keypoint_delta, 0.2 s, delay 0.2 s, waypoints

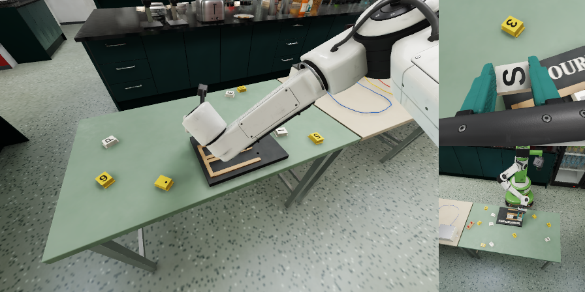R -72 365 457, -17 61 78, 98 0 21, 43. Base. Head -29 47. Camera 492, 0 73 68, 100 0 0

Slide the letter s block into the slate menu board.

R528504515613499525592498464 B500500500
